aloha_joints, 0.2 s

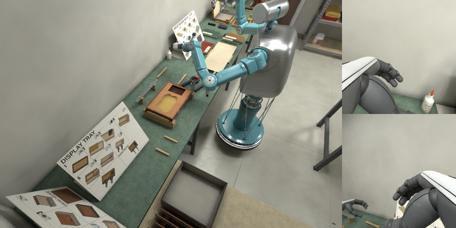R joints 66 34 3 112 82 -89 51, 510 -195 406, 4 84 -54, 96 12 27, 39, tips 15 19 125, 24 73 125, 6 74 125. L joints 67 42 -43 104 40 -64 92, 661 176 217, 38 -66 -65, -88 -48 -2, 64, tips 15 -8 125, 24 -86 125, 6 -86 125. Torso joints 231. Base. Camera 68 1370 1011, 31 -57 -76, -88 -48 1
[1.172, 0.737, -0.742, 1.819, 0.699, -1.113, 1.611, 0.66, 0.015, -0.008, 0.125, 0.024, -0.086, 0.125, 0.006, -0.086, 0.125, 1.160, 0.587, 0.057, 1.947, 1.423, -1.552, 0.883, 0.41, 0.015, 0.019, 0.125, 0.024, 0.073, 0.125, 0.006, 0.074, 0.125, 0.231, 0.000, 0.000, 0.000]

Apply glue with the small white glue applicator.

[1.167, 0.597, -0.789, 1.673, 0.535, -1.072, 1.679, 0.66, 0.015, -0.007, 0.125, 0.024, -0.086, 0.125, 0.006, -0.086, 0.125, 1.160, 0.587, 0.057, 1.948, 1.422, -1.552, 0.885, 0.42, 0.015, 0.019, 0.125, 0.024, 0.073, 0.125, 0.006, 0.074, 0.125, 0.231, 0.000, 0.000, 0.000]
